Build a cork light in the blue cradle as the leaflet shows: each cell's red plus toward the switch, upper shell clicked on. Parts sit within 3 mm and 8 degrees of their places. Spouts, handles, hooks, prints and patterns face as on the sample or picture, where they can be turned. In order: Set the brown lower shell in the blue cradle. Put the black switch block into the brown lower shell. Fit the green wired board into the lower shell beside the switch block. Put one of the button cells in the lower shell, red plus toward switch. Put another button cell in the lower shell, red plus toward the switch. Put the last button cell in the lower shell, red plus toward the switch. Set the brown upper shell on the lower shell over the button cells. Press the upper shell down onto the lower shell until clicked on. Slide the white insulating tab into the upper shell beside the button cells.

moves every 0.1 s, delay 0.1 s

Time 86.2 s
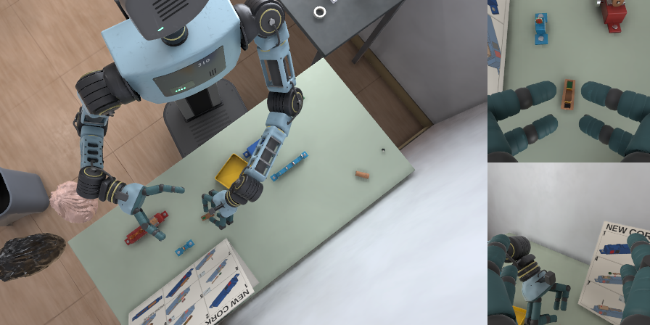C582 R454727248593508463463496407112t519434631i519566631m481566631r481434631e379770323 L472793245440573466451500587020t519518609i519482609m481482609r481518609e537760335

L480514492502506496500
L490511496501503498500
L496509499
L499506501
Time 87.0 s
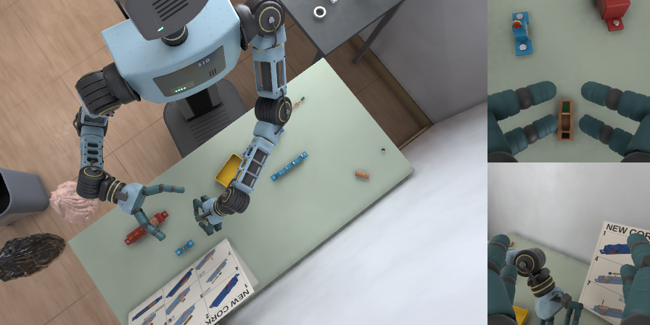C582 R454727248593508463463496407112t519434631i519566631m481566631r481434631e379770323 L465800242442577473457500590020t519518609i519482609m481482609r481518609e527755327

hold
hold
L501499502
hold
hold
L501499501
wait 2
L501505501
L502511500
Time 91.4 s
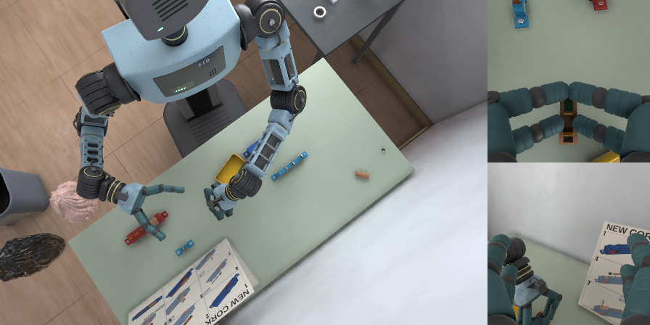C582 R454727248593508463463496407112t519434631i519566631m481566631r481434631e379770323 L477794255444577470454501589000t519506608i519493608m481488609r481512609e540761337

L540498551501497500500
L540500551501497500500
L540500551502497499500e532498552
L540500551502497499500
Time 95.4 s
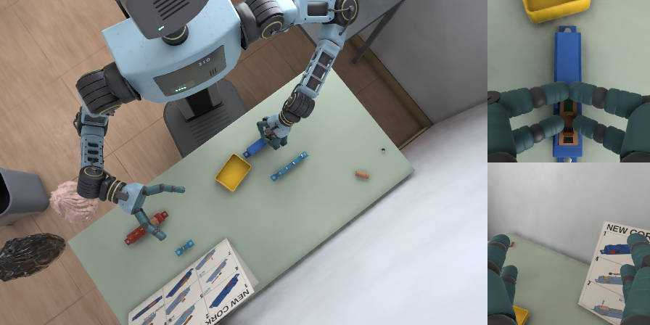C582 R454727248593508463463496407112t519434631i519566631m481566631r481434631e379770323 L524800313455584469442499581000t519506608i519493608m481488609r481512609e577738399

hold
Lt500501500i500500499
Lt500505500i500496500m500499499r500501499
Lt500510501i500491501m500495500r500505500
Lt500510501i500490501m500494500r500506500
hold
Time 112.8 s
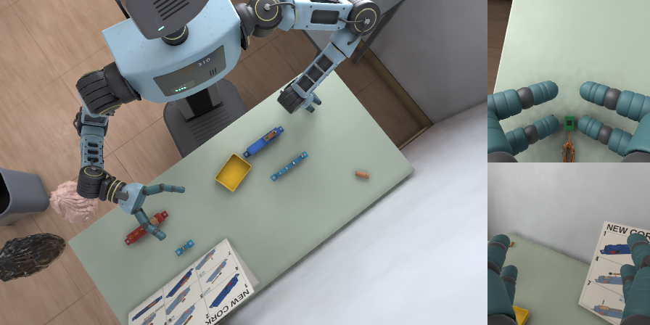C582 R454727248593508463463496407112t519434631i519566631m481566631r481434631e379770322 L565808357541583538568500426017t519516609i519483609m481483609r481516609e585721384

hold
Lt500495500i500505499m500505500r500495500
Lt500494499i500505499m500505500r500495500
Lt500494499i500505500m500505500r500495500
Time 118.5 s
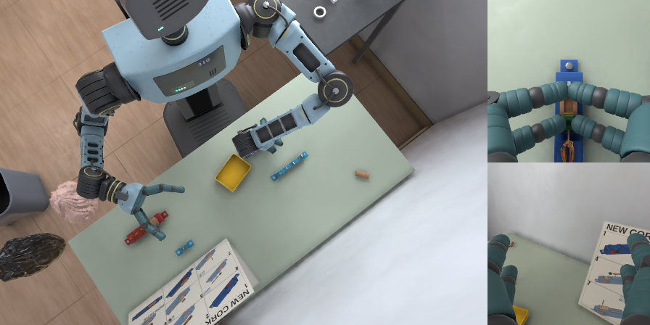C582 R454727248593508463463496407112t519434631i519566631m481566631r481434631e379770323 L530800317545583533558500419000t519506608i519493608m481490609r481511609e567722331

hold
hold
hold
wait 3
Lt500501500m500502499r500498499
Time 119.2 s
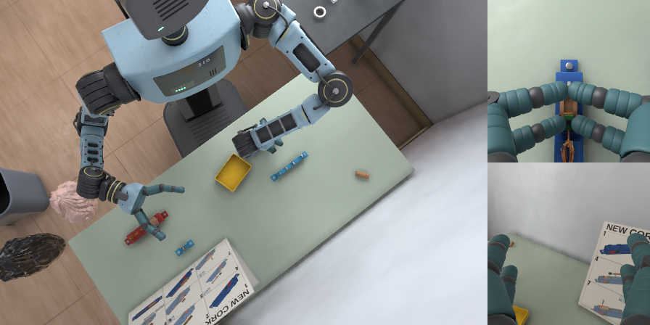C582 R454727248593508463463496407112t519434631i519566631m481566631r481434631e379770323 L530800317545583533558500419000t519506608i519493608m481490609r481511609e567722331

Lt500504500i500497500m500499499r500501499
Lt500508501i500493501m500495500r500505500
Lt500509501i500491501m500494500r500506500
hold
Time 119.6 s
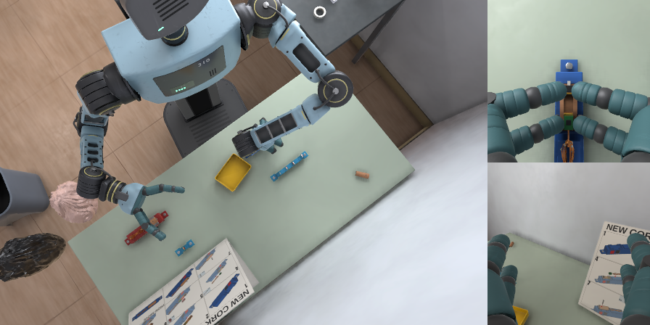C582 R454727248593508463463496407112t519434631i519566631m481566631r481434631e379770323 L530800317545583533558500419007t519512609i519489609m481487609r481513609e567722331

hold
hold
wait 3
L500497501
L500494501
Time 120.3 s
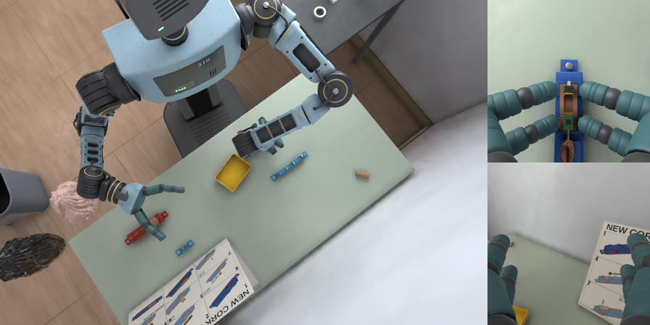C582 R454727248593508463463496407112t519434631i519566631m481566631r481434631e379770323 L530800317545583533558500419017t519517609i519483609m481483609r481517609e567722331

L501489501499500500500
L502487500498500500500
L504486497495501500500
L506489495491502499500
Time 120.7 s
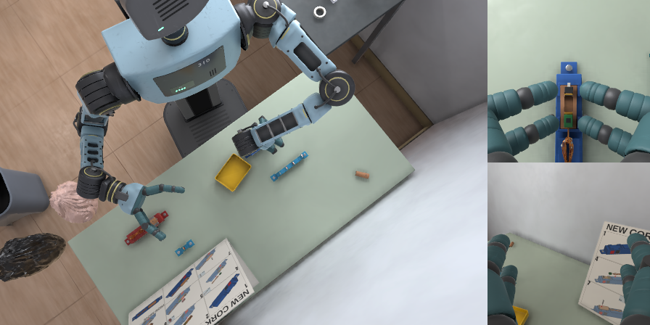C582 R454727248593508463463496407112t519434631i519566631m481566631r481434631e379770323 L530797317545583532558499419017t519517609i519483609m481483609r481517609e567721332

L510493491487503497500
L516497486484504496500
L525499477484505495500
L532500470487504495500
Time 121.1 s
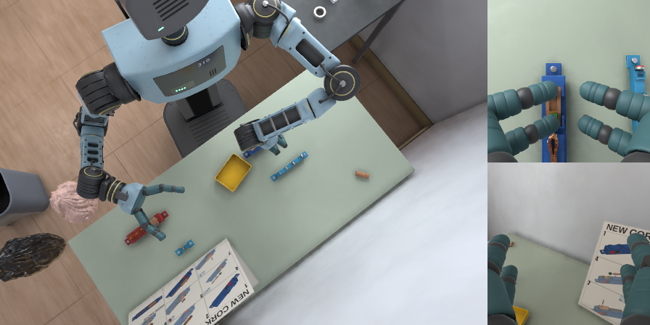C582 R454727248593508463463496407112t519434631i519566631m481566631r481434631e379770323 L535794312549586516555484418017t519517609i519483609m481483609r481517609e571717335

L536499465498501498500
L536499465508498500500
L532498470514496503500
L525499476516495504500
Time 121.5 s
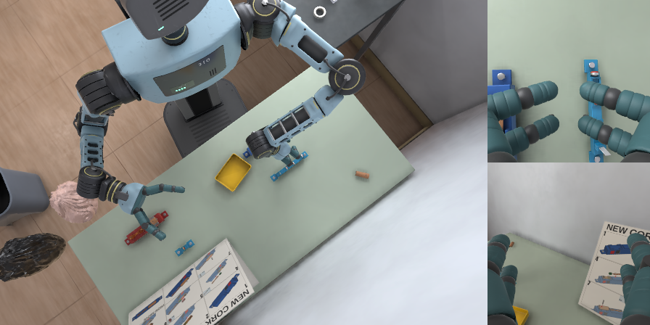C582 R454727248593508463463496407112t519434631i519566631m481566631r481434631e379770323 L546794301551585513553481418017t519517609i519483609m481483609r481517609e572715336

L517499484514496504500
L510500490510497503500
L505503495505499502500
L503507498502499501500
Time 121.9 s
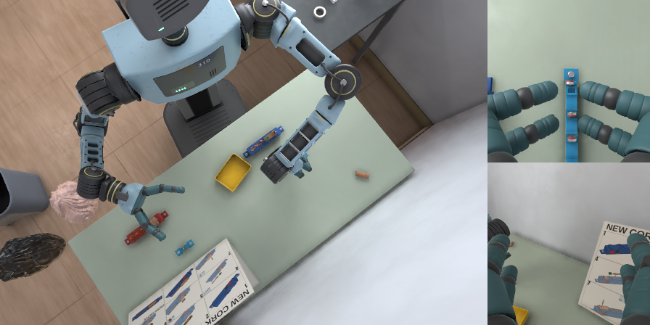C582 R454727248593509463463496407112t519434631i519566631m481566631r481434631e379770323 L553794295546583531558498419017t519517609i519483609m481483609r481517609e569716333

L501508500
L500507501
hold
hold
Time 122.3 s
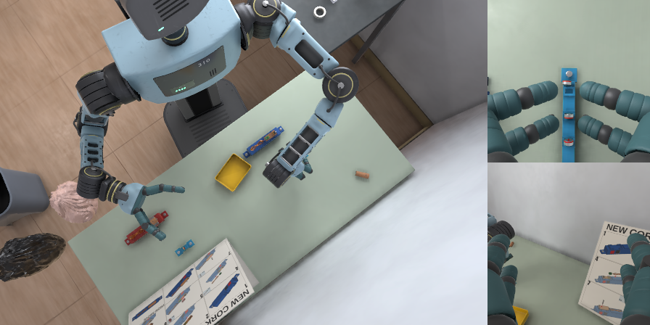C582 R454727248593508463463496407112t519434631i519566631m481566631r481434631e379770323 L554796294545583533559500419017t519517609i519483609m481483609r481517609e568717332

L500500501
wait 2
L500505501
L500510501
L501514501
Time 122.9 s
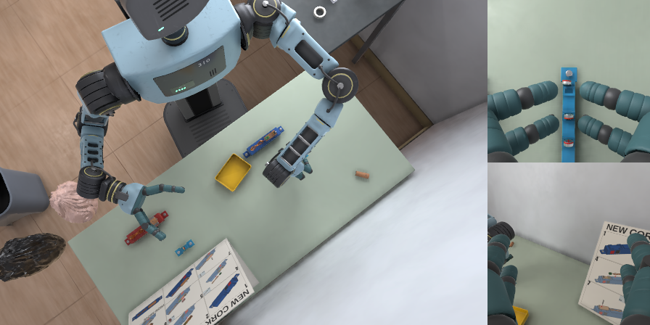C582 R454727248593508463463496407112t519434631i519566631m481566631r481434631e379770323 L554797294545583533559500419017t519517609i519483609m481483609r481517609e568718332

L501514501
L501511501
L500507501
hold
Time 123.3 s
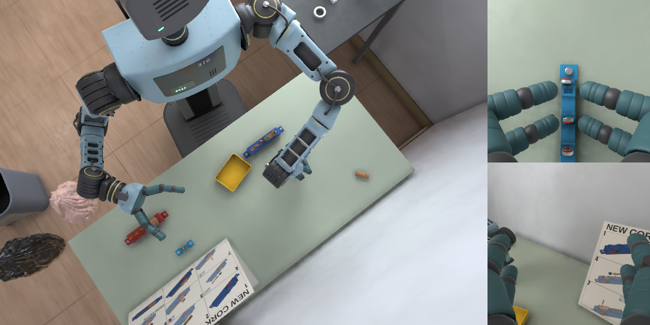C582 R454727248593508463463496407112t519434631i519566631m481566631r481434631e379770323 L554802294545583533559500419017t519517609i519483609m481483609r481517609e567721331

hold
L500500501
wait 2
Lt500495500i500505500m500505500r500495500
hold
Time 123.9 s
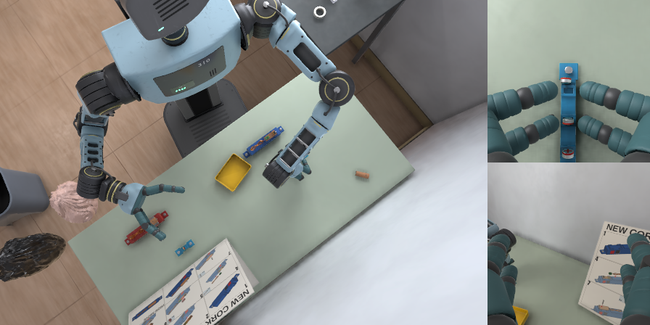C582 R454727248593508463463496407112t519434631i519566631m481566631r481434631e379770323 L554803294545583533559500419017t519516609i519483609m481483609r481517609e567721331

Lt500495500i500505500m500505500r500495500
Lt500495500i500505500m500505500r500495500
Lt500495500i500505500m500505500r500495500
Lt500495500i500505500m500505500r500495500
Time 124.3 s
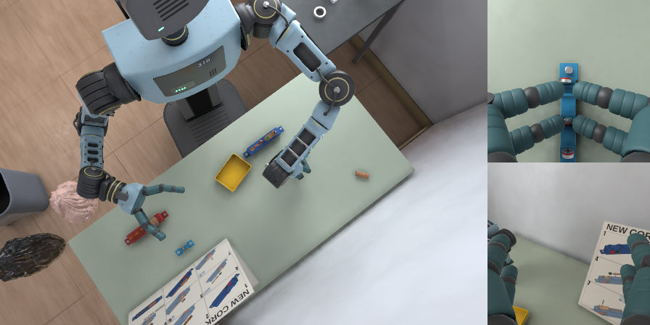C582 R454727248593508463463496407112t519434631i519566631m481566631r481434631e379770323 L554803294545583533559500419004t519510609i519489609m481489609r481511609e567721331

Lt500495500i500505500m500505500r500495500
Lt500500499i500501499m500501499r500499499
Lt500499498i500502498m500504497r500497497
Lt500500498i500501498m500502497r500498497
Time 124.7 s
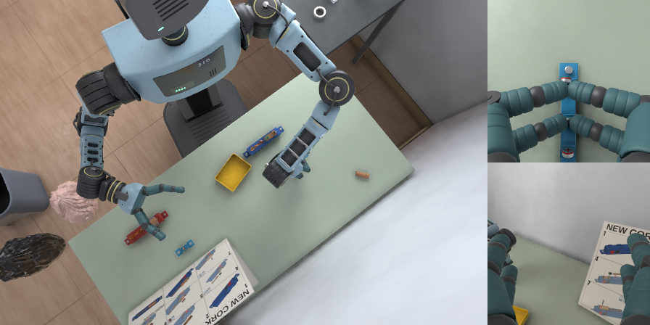C582 R454727248593508463463496407112t519434631i519566631m481566631r481434631e379770323 L554803294545583533559500419000t519507609i519493609m481491610r481509610e567721331

Lt500499499i500502498m500503497r500497497
Li500501499m500502498r500498498
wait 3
L500497501
L500493501500501500500
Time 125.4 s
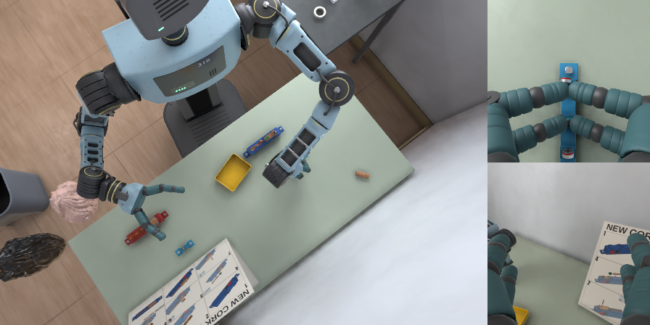C582 R454727248593508463463496407112t519434631i519566631m481566631r481434631e379770323 L554803294545583533559500419000t519507608i519493608m481491609r481509609e567721331

L499487501500502500500
L499482502500505500500
L498479503500511500500
L498479503500518500500
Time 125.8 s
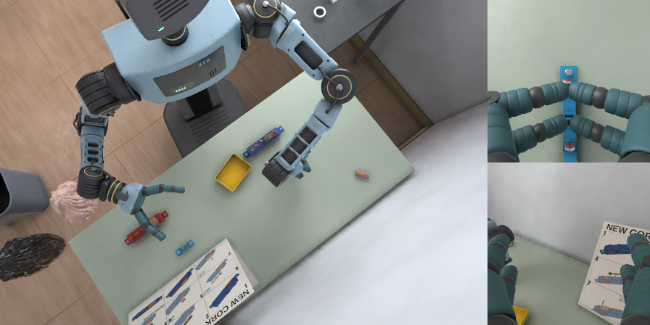C582 R454727248593508463463496407112t519434631i519566631m481566631r481434631e379770323 L554798294547583531555500417000t519507608i519493608m481491609r481509609e568719332

L496483504500525501500e507482506
L495487505500530501500
L494493505500533501500
L493497505500535500500
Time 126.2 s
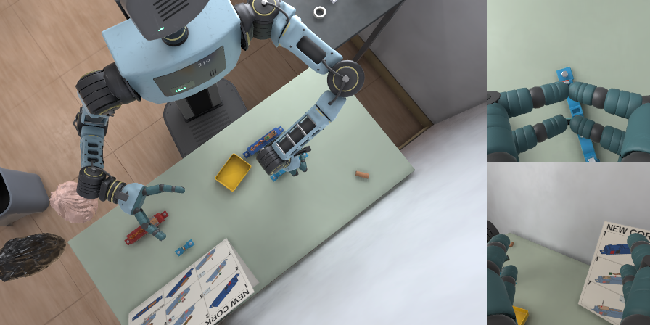C582 R454727248593508463463496407112t519434631i519566631m481566631r481434631e379770323 L552793295553583515527500404000t519507608i519493608m481491609r481509609e571713335

L492499505500535500500
L492500505500536500500
L491500506500535501500
L490500506500535501500
